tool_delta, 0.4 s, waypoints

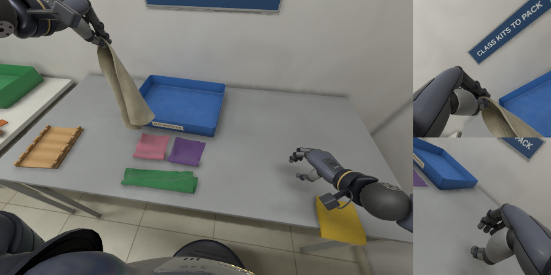R 297 495 260, -15 94 31, -19 -34 92, 36, tips 15 22 125, 21 72 125, 4 72 125, -13 73 122, -28 75 109. L -262 184 453, 7 87 49, -13 50 -86, 0, tips 16 -40 125, 23 -53 126, 4 -51 126, -13 -46 121, -28 -49 109. Base. Head 10 52. Camera 645, 0 79 61, 100 0 0

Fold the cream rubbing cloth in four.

R500500500500500500499t500500499i500500500m500499500r500500500l500501500 L500500500500500500501t501479491i498513495m500505497l500499500 B500500500 E500500
